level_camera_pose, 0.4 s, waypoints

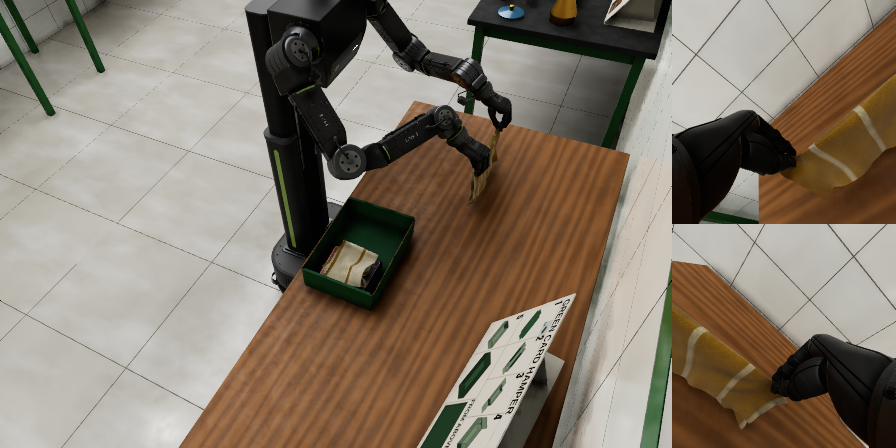R 342 1125 1172, 17 98 -9, 87 -19 -46, 0, tips 13 31 105, 17 41 105, 3 39 106, -11 38 102, -23 40 92. L 436 1126 1356, 16 98 -9, -87 19 45, 0, tips 12 -33 105, 18 -43 106, 4 -42 106, -10 -38 102, -23 -40 92. Base. Camera 2075, -5 75 66, 100 7 0
R586781543517598491587481454000t500500500i500500500m500500500r500500500l500500500 L609781589516598491413519545000t500500500i500500500m500500500r500500500l500500500 B500500500

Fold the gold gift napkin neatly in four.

R570780547524596488585473455000t501514495i499493498m501496497 L593780593524596487415527545000t502486495i499508498m500505498 B499500500
